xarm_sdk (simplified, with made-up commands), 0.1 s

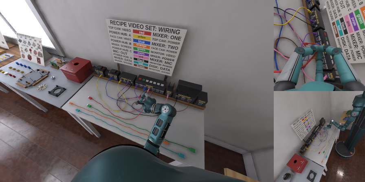R 519 -210 151, 95 -4 -31, 12 -87 47, 0, tips 0 -8 151, 4 2 150, -8 4 151. Base. Head -18 50. Camera 104 -24 734, 61 -20 -76, -30 -95 0
arm.set_servo_cartesian([518.9, -210.4, 151.1, 122.7, -55.6, 59.6])
arm.set_gripper_position(0)
arm.move_thumb(0.0, -8.1, 151.0)
arm.move_index(4.2, 2.4, 150.2)
arm.move_middle(-7.5, 4.4, 150.5)
base.move(0.0, 0.0, 0.0)
head.move(-17.7, 49.8)

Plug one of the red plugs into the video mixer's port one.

arm.set_servo_cartesian([516.0, -209.5, 178.8, 118.8, -56.9, 59.3])
arm.move_thumb(0.0, 0.7, 146.3)
arm.move_index(-5.2, -3.1, 143.9)
arm.move_middle(2.4, -1.5, 144.2)
base.move(0.2, 0.0, 0.0)
